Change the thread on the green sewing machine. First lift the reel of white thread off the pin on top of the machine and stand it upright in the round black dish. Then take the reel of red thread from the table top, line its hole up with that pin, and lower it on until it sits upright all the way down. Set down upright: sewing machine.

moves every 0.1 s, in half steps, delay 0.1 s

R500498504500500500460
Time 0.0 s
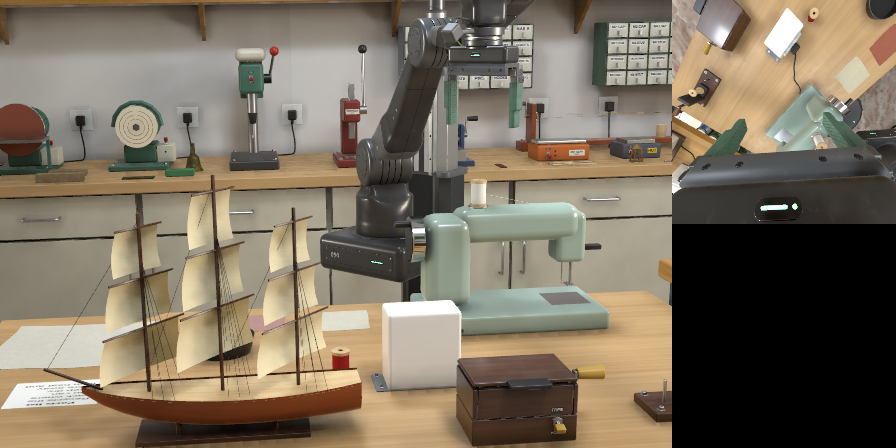C512 R561537621500600500423500564110e551503710

R500500512500500500460
R501504524500500500460
R505508548
R508518574500500500473
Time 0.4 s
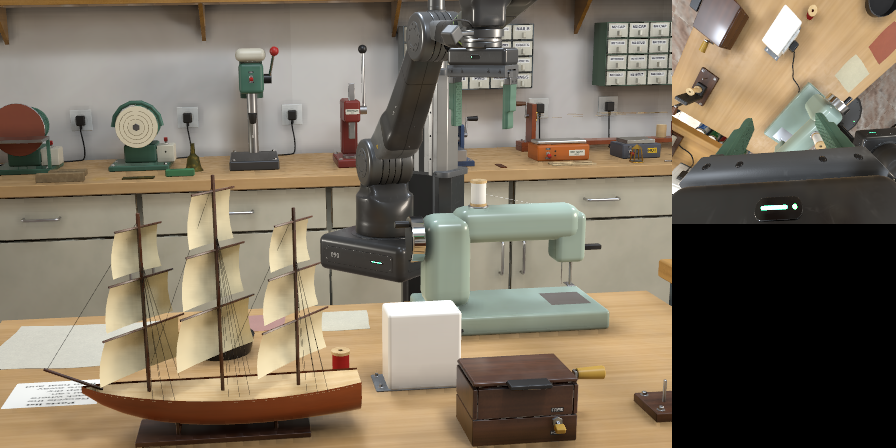C512 R561539624500600500423500564078e551500713

R508526594
R511532604
R511538604
R511544602
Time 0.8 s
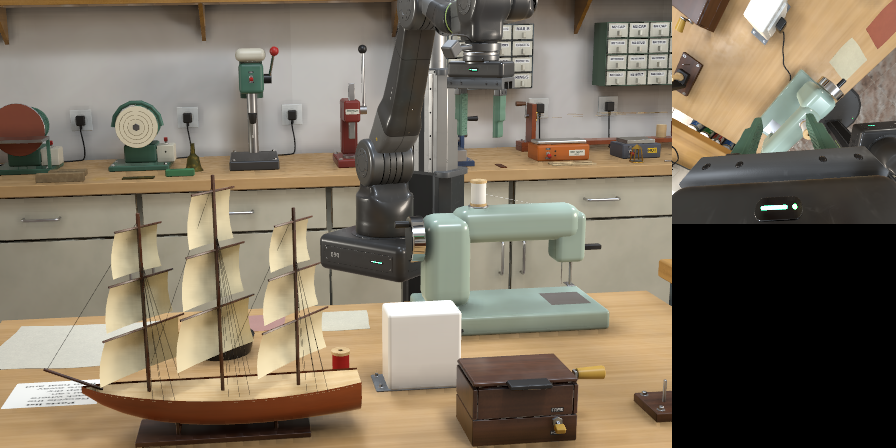C512 R564546647500600500423500564062e547481738

R508552598500500500500
R508558590
R506558570
R503554546
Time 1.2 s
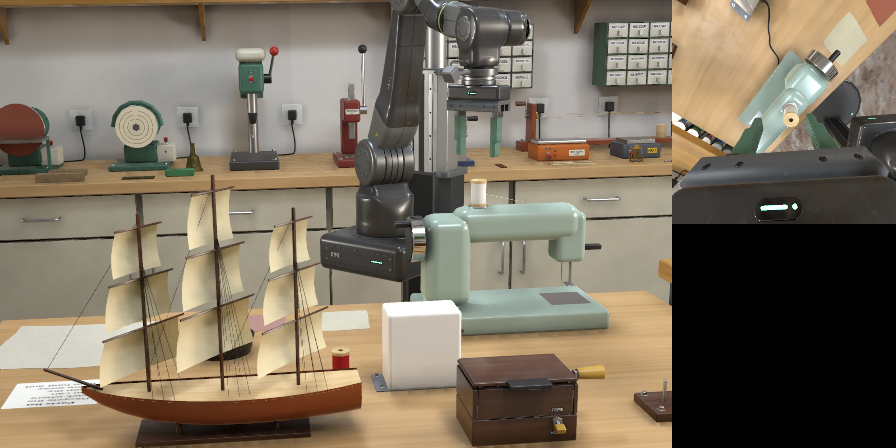C512 R566559665500600500423500564062e545474752

R501542524
R500528512
R500516506
hold
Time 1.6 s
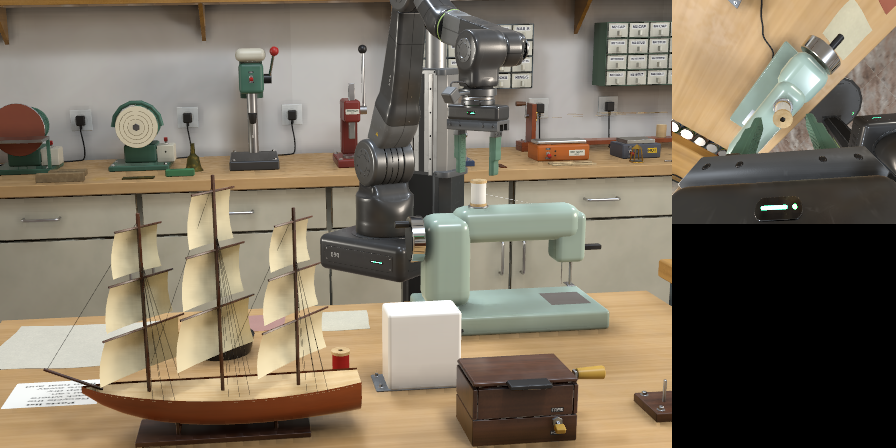C512 R567566668500600500423500564062e545474752

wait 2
R498500502
R498502502
R500512502
R502524504
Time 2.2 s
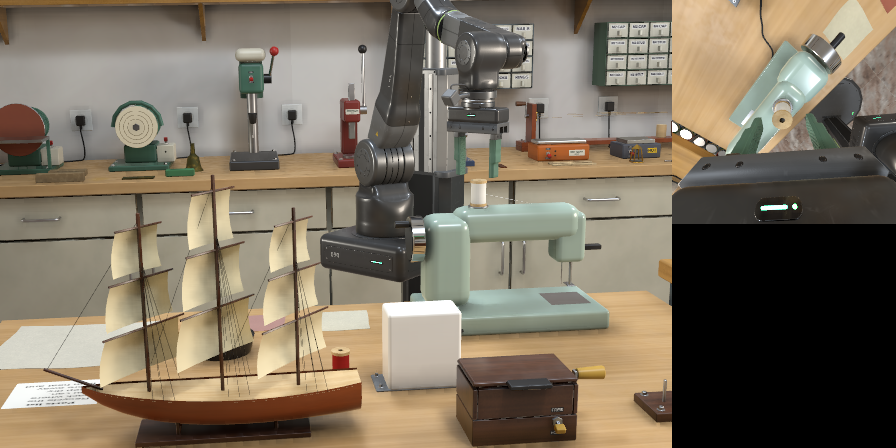C512 R567567669500600500423500564062e545474752

R504540504
R502550502
R500542502
R498526502500500500460
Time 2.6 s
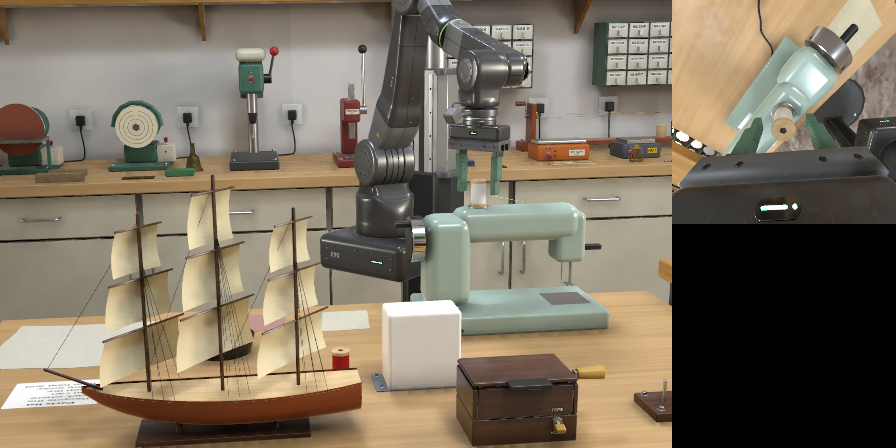C512 R568577669500600500423500564062e547476749

R498512504500500500460
R498504502500500500460
hold
hold
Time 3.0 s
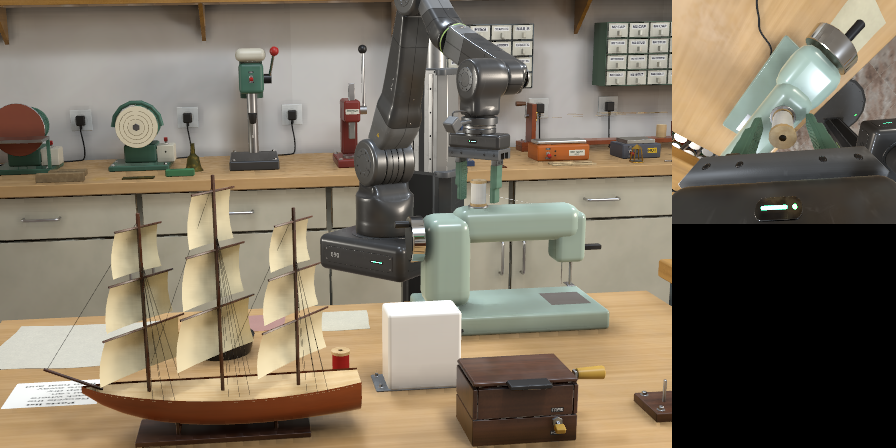C512 R568579669500600500423499564054e547476748

R500498502498500500460
R500498502498500500490
R498498502500500500490
R498498500500500498490
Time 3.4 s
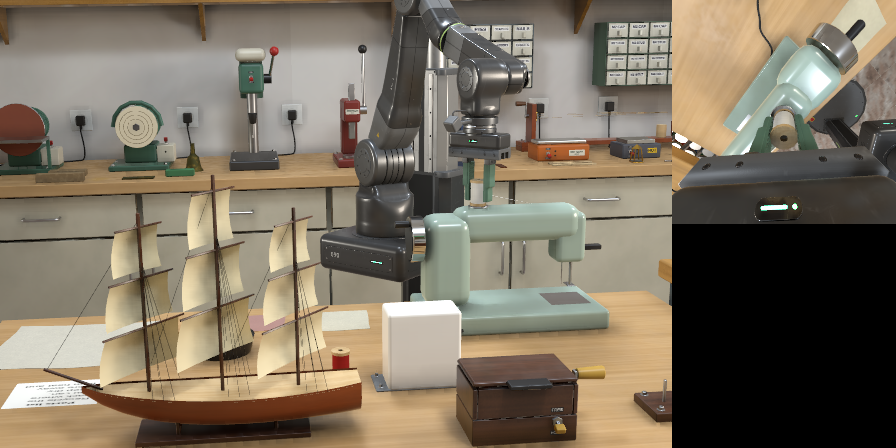C512 R568579669500600500423500564030e547476748

hold
R498498502500500500500
hold
R500500502
hold
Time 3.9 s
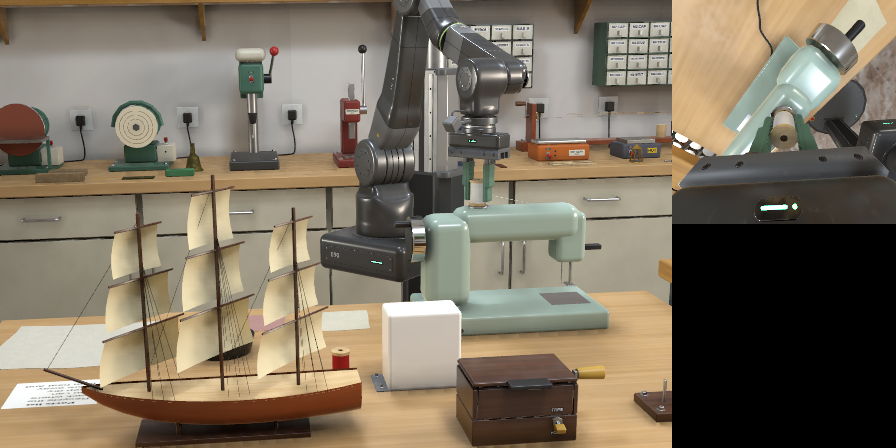C512 R568579669500600500423500564030e547476748

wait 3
R498498502
R496496504
hold
R498498502
hold
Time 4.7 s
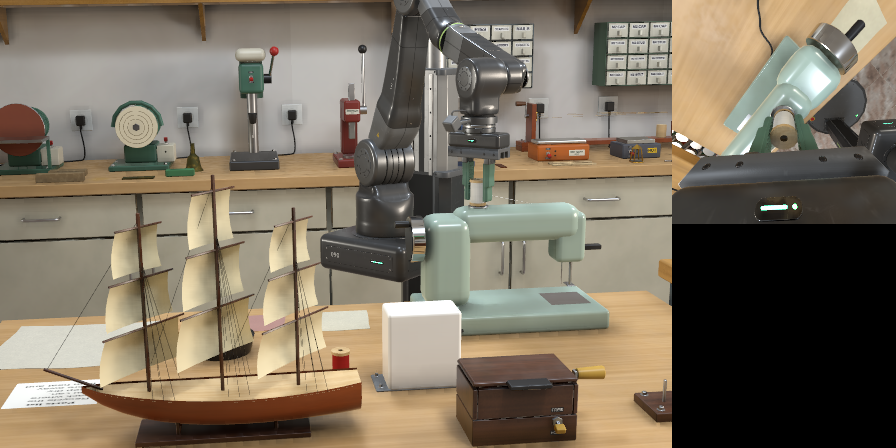C512 R568578669500600500423500564030e547476748

hold
R498490502
R498478502
R498460502
R498446502
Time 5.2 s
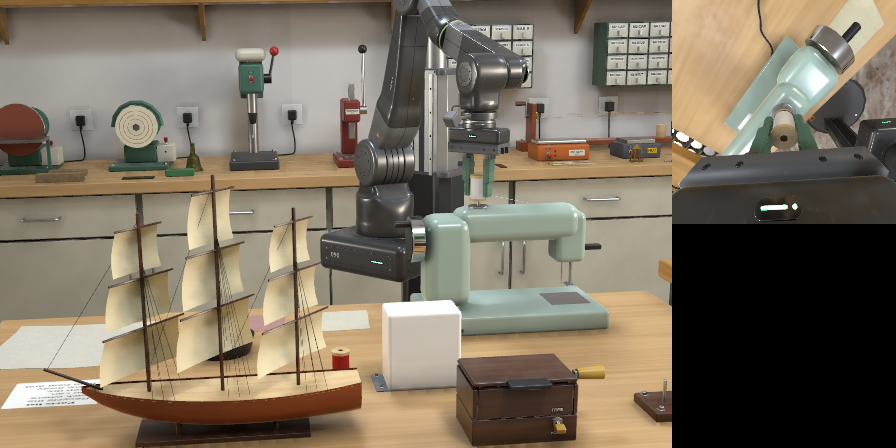C512 R568574669500600500423500564030e546475750

R490444500
R480452496
R456464487
R425476478
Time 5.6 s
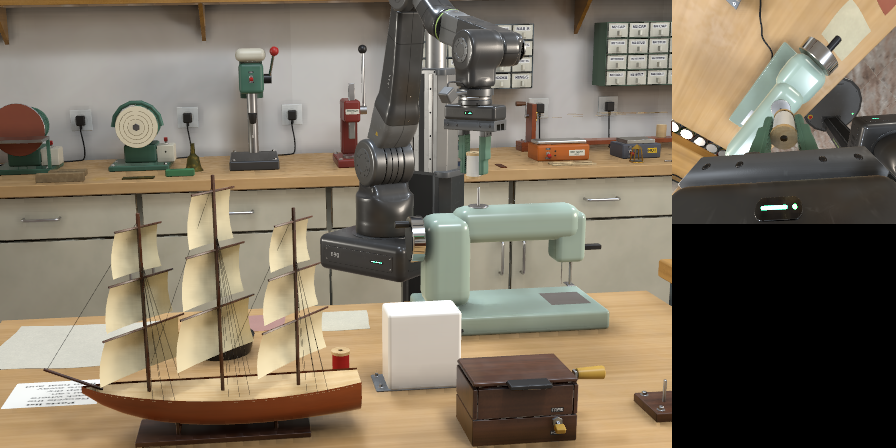C512 R565564668500600500423500564030e544474753

R403492472
R395506469
R393518469
R395524469
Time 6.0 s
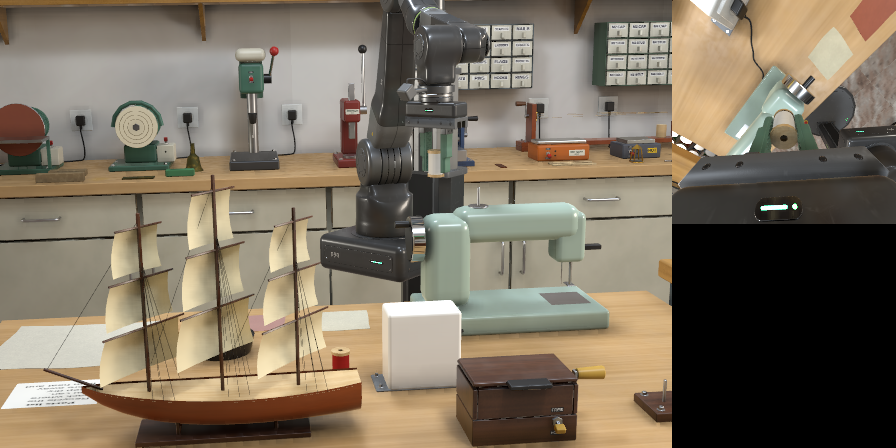C512 R541564661501600500423500564030e537474748

R397528469
R397530471
R397534471
R399536470
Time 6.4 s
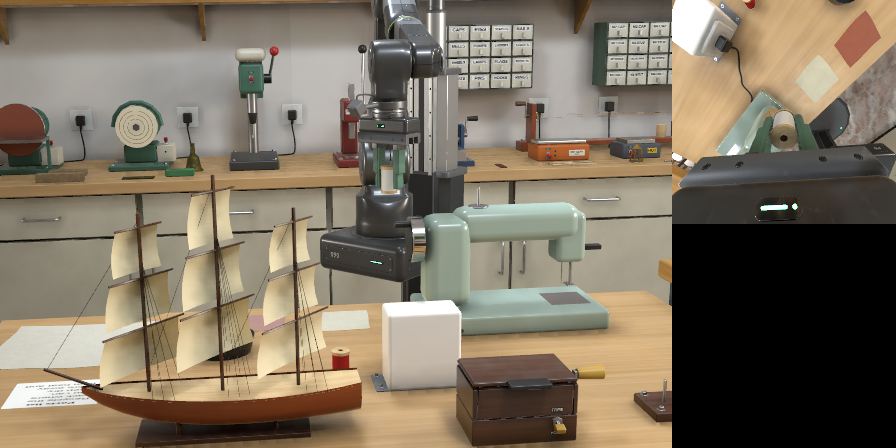C512 R518571654500600500423500564030e530478739

R401538470
R401542472
R403544472
R403546474
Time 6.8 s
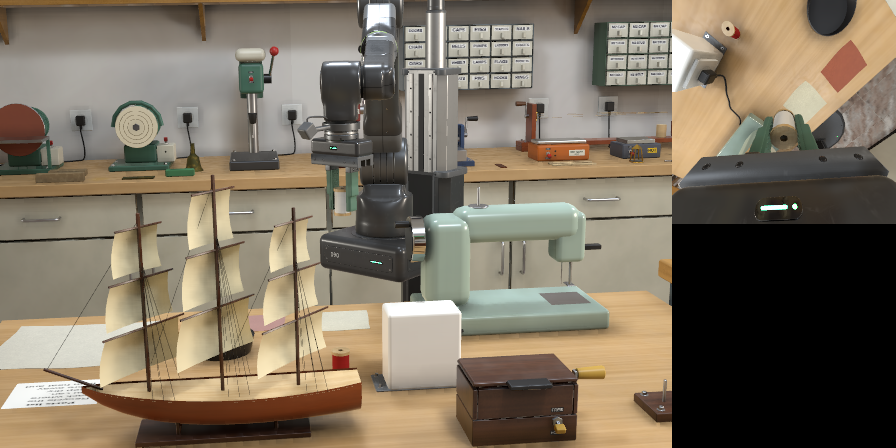C512 R499579648500600500423500564030e524482731

R405548474
R407550474
R409552474
R409556474
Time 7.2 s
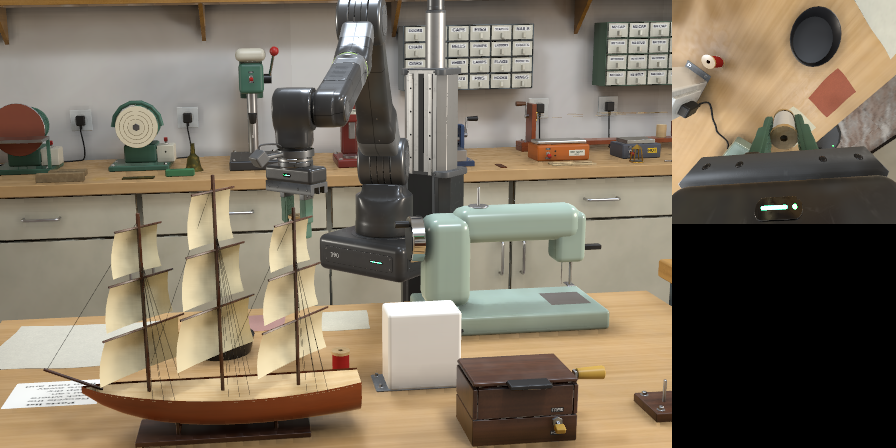C512 R476592642500600500423500564030e511494718

R411560474
R415564476
R419570478
R425576480
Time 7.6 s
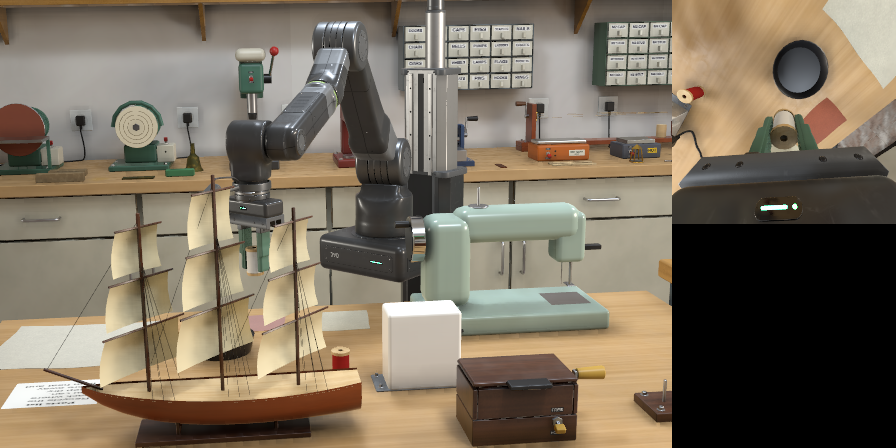C512 R459605637500600500423500564030e502504710

R438580484
R452580487
R470566491
R484546496
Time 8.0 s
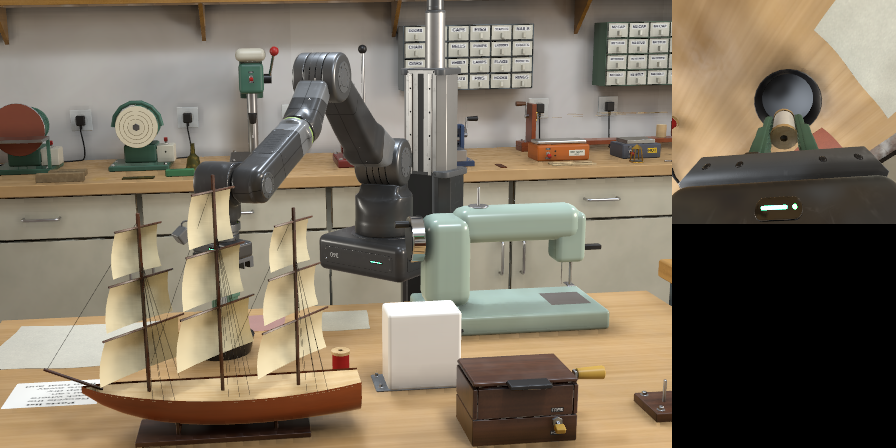C512 R446624633500600500423500564030e492522700

R494522500
R498508502
hold
hold
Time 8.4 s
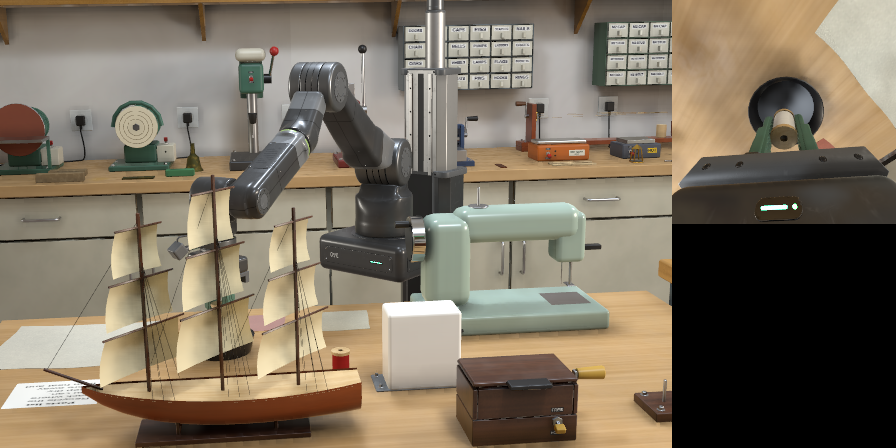C512 R445627632500600500423500564030e491524699

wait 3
R502496502
hold
hold
R500500502
R500510504
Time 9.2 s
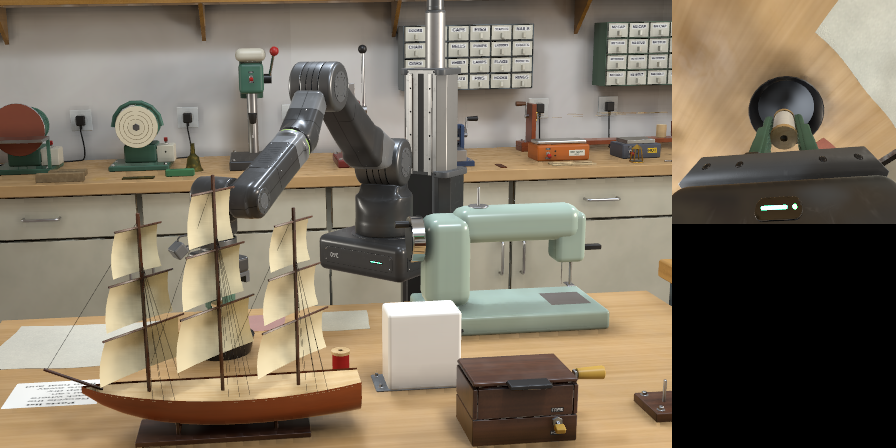C512 R445627632500600500423500564030e491524699

R500524504
R498534506
R498538506
R498530504
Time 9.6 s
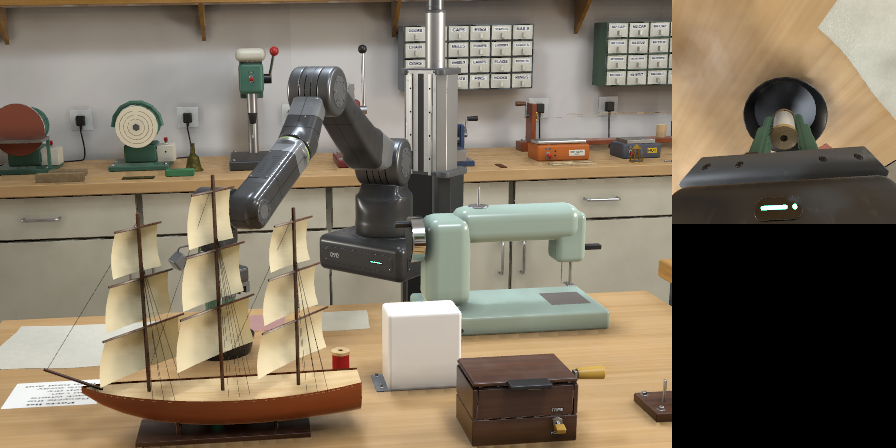C512 R445634633500600500423500564030e490527698

R500518502500500500532
R500508502
hold
hold
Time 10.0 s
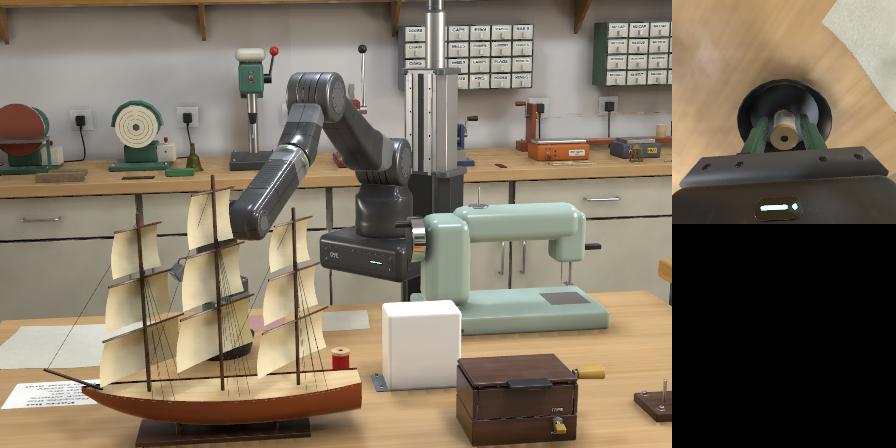C512 R445637633500600500423500564056e490529697

hold
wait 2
R500488502
R500472502
R500454502
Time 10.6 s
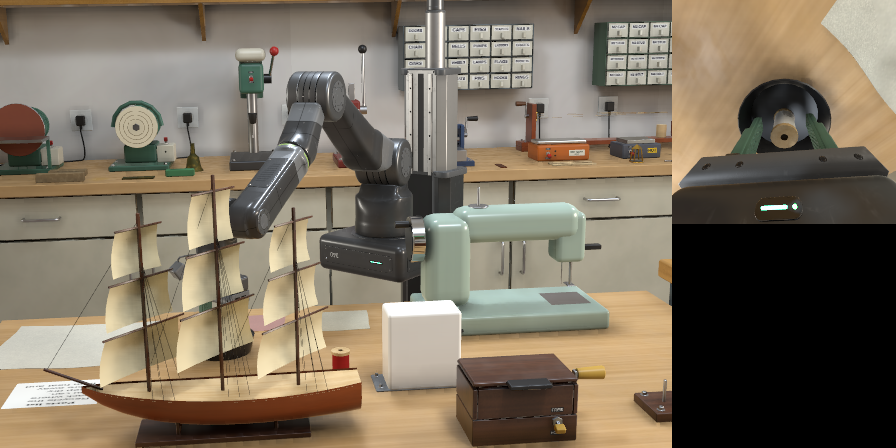C512 R444634633500600500423500564062e490527698

R502442502
R504448500500502500500
R512460496500504500500
R532466481498506502500
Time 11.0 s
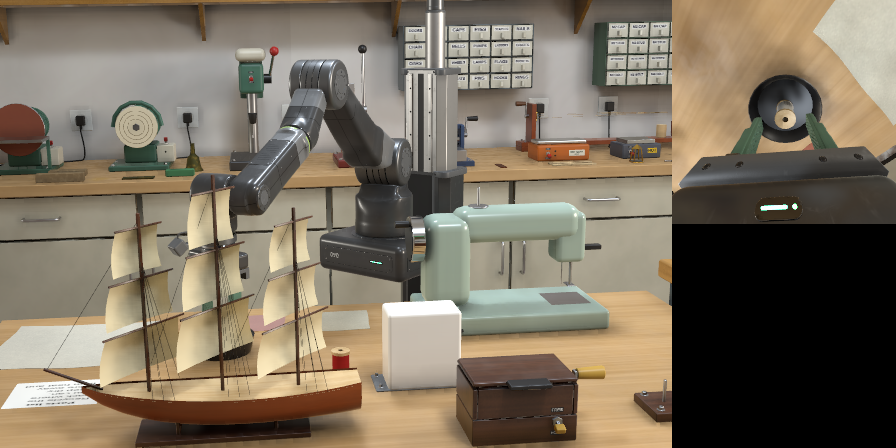C512 R446624632500600500424500565062e492522700

R553468467498510502500
R571474456498512502500
R581480450498514502500
R587486446498516502500
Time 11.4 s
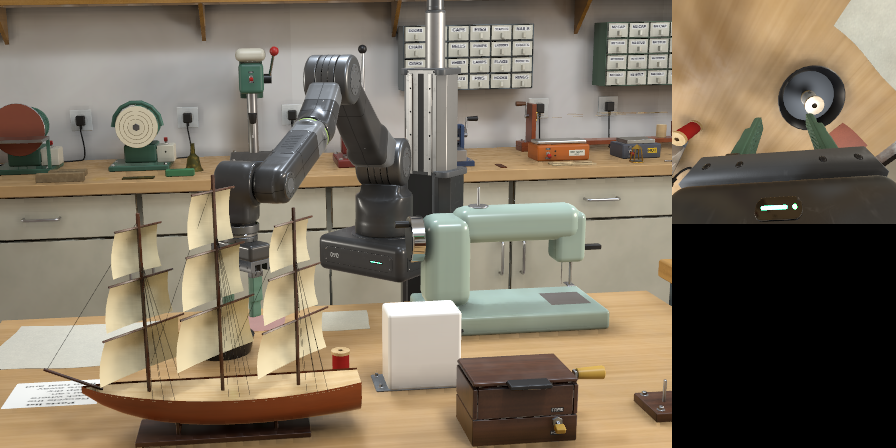C512 R460619623498600499430500571062e501520698

R587492446498516502500
R587496446498514502500
R587498446496514502500
R587502446496516502500
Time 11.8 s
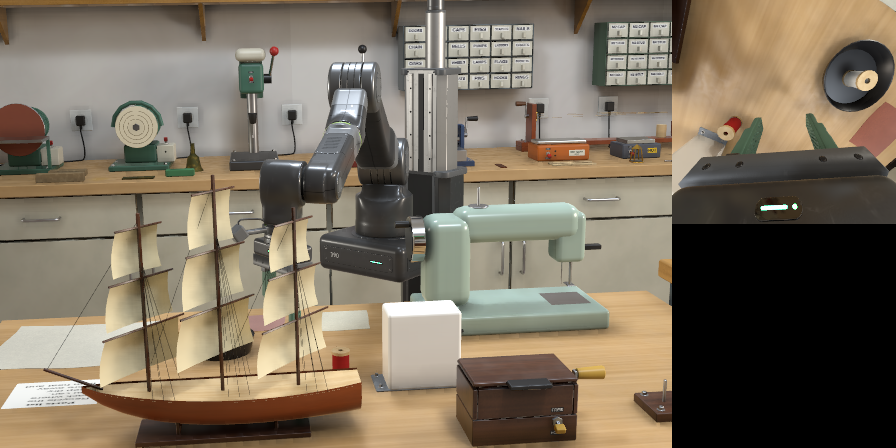C512 R479618610496600498439499579062e512525692

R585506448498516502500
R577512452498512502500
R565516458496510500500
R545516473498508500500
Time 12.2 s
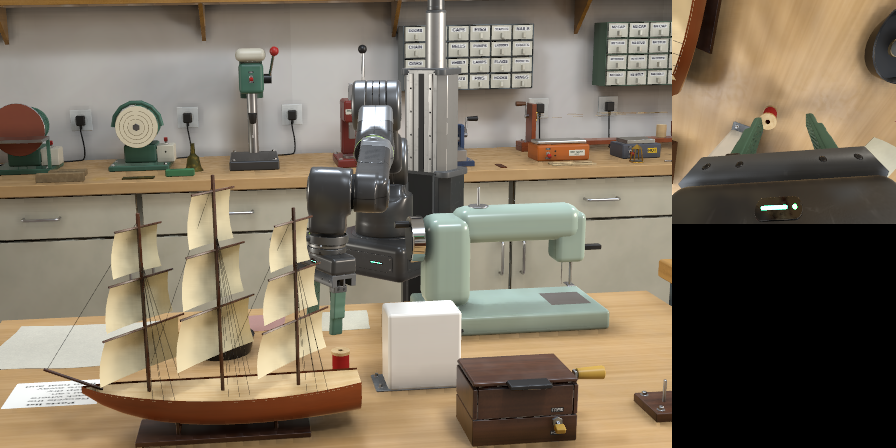C512 R496621599494600497447500585062e521535687

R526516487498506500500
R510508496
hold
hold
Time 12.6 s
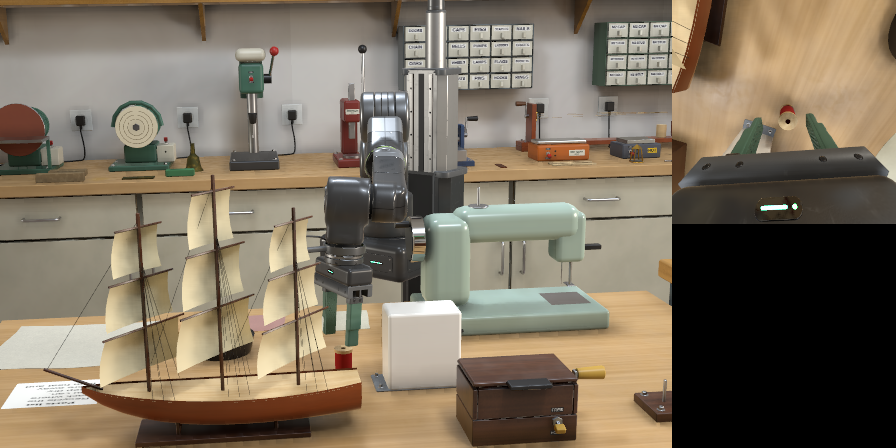C512 R499623596494600496449500586062e523538686

hold
hold
R504500510502500496500
R506502518504500494500
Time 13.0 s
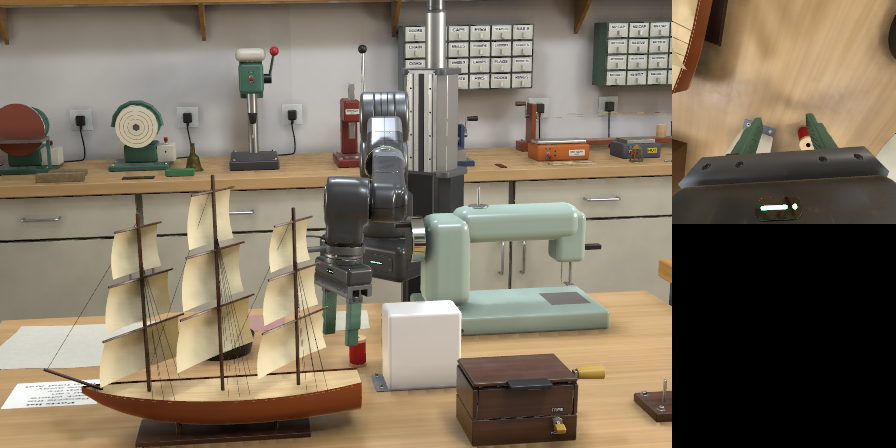C512 R500623597495600497449500586062e523538686

R506502520506500494500
R506502518504500492500
R504502512502500494500
hold
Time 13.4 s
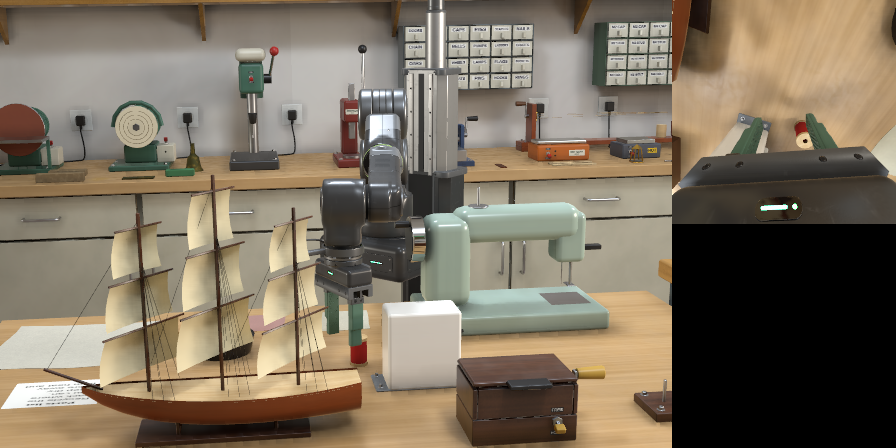C512 R501624600500600500449500586062e522537686

hold
hold
R502498506500504500500
R502498508500508500500
R504496512500516500500
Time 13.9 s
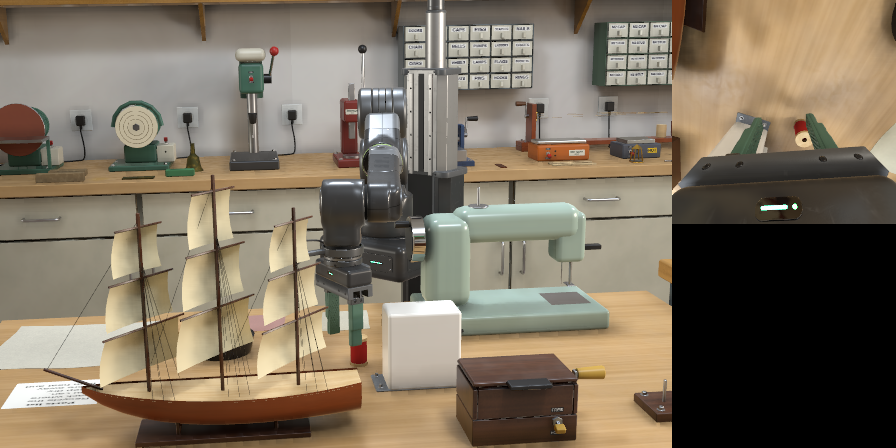C512 R501624601500600500451500587062e522536686

R506496516500524500500
R509498522500530500500
R509498524500532500500
R509496522500532500500
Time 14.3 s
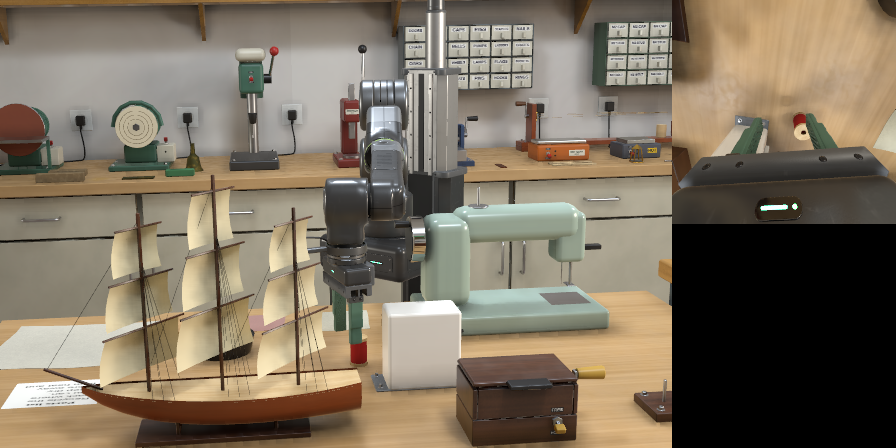C512 R503624604500600500471500596062e523531688

R509498522500534500500
R509498524500534500500
R509496524500534500500
R509498522500534500500
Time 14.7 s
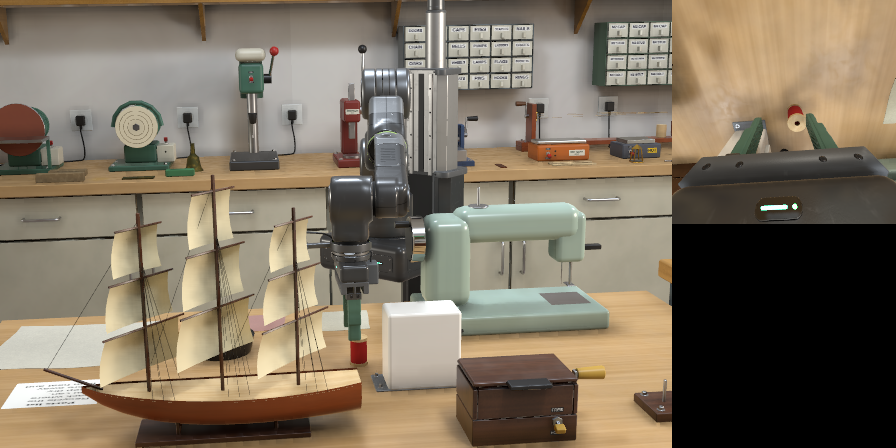C512 R505624609500600500497500600062e524526691

R511498522500532500500
R509498522500530500500
R506496518500526500500
R504498514500518500500
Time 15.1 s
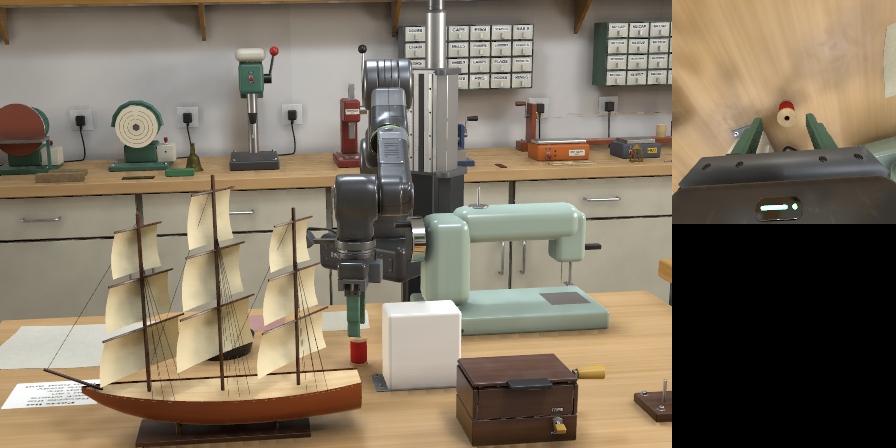C512 R507624612500600500518500598062e525523692

R504498510500512500500
hold
hold
hold
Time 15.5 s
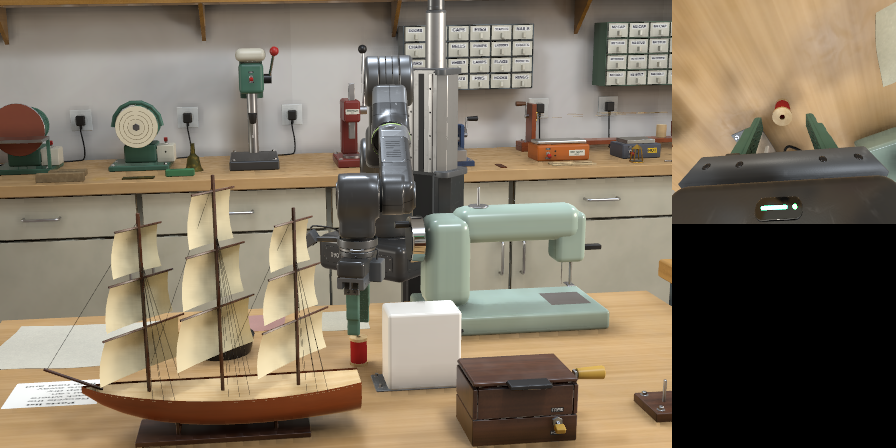C512 R507624614500600500525500597062e526521693

R500510502
R500526502
R502544502
R502556504
R500546504
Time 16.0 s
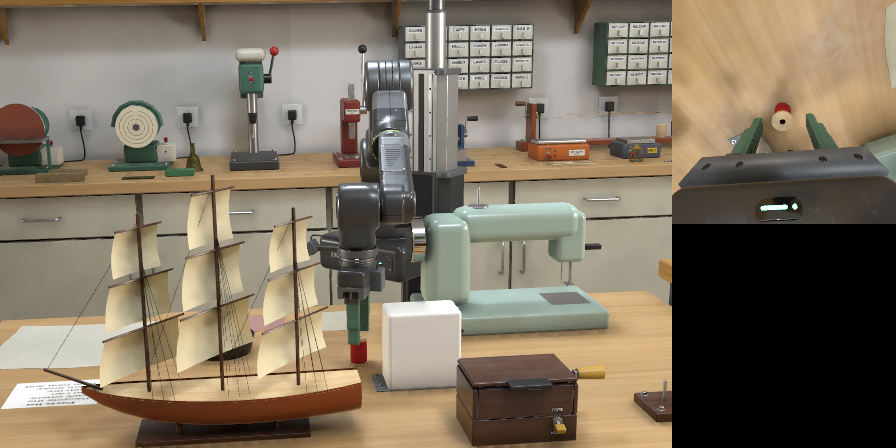C512 R508630614500600500525500597062e526524692

R498530502500500500460
R500512502498500500460
R500506502498500500460
hold
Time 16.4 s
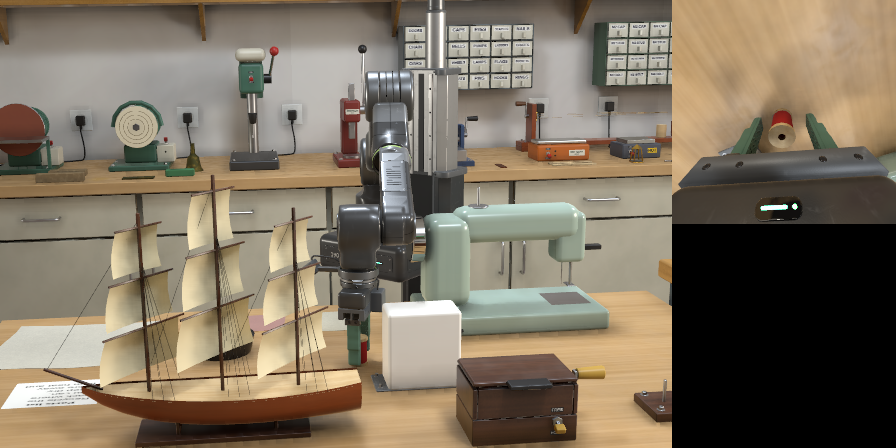C512 R508638614500600500525500597062e526528690

hold
R500498502500500500460
R500498502500500500490
R500498502500500500490
